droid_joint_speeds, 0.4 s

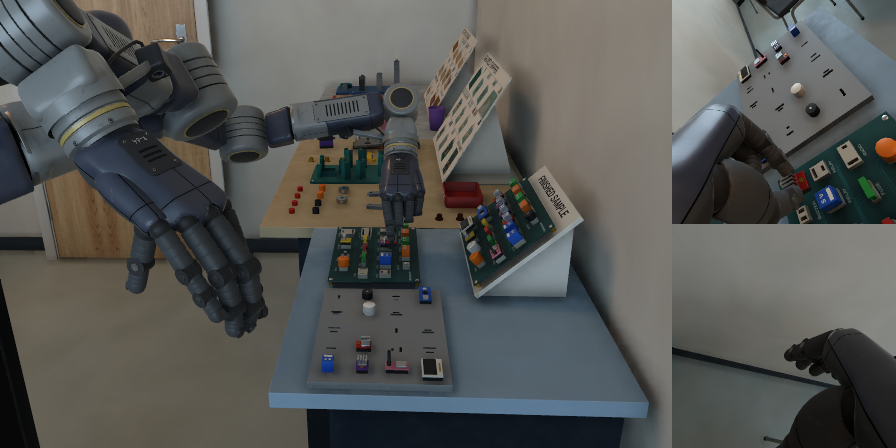R joints -46 100 52 127 -88 -97 -62, 369 -290 1099, 0 0 -100, 94 -34 0, 96, tips 15 -12 123, 21 106 124, 4 106 125, -13 107 122, -28 104 102. L joints 55 67 -62 54 95 -100 -91, 510 350 882, 0 -5 -100, -3 100 -5, 1, tips 15 -36 124, 16 -59 125, 7 -45 63, -10 -42 56, -22 -41 51. Torso joints 541. Base. Camera 546 -759 1355, -11 92 -38, 99 11 -3

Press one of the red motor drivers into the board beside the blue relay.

[0.00, 0.00, 0.01, 0.00, 0.00, 0.00, 0.00, 0.00, 0.000, 0.000, 0.000, 0.000, 0.000, 0.000, 0.000, 0.000, 0.000, 0.000, 0.000, 0.000, 0.000, 0.000, 0.000, 0.10, 0.01, -0.06, -0.28, -0.01, -0.02, -0.37, 1.00, 0.000, 0.000, 0.000, 0.000, 0.000, 0.000, 0.000, 0.000, 0.000, 0.000, 0.000, 0.000, 0.000, 0.000, 0.000, 0.001, 0.000, 0.000, 0.000]
